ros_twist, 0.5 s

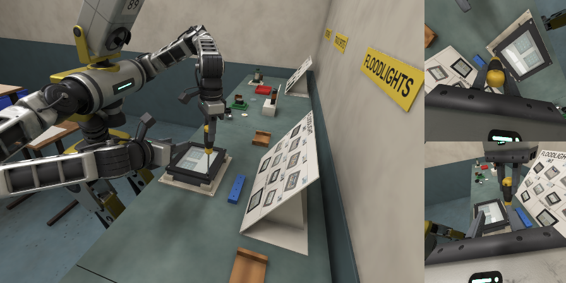R 371 -154 238, 23 93 -28, 97 -21 9, 46. L 441 -55 231, 0 0 -100, -57 82 0, 32. Base. Camera 613 -647 566, -23 83 -50, 96 28 4

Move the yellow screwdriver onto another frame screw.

right_twist: {linear: {x: 0.000, y: 0.000, z: 0.000}, angular: {x: 0.00, y: 0.00, z: 0.00}}
right_gripper: {position: 0.046}
left_twist: {linear: {x: 0.000, y: 0.001, z: 0.001}, angular: {x: 0.00, y: 0.00, z: -0.72}}
left_gripper: {position: 0.000}
cmd_vel: {linear: {x: 0.000, y: 0.000}, angular: {z: 0.000}}
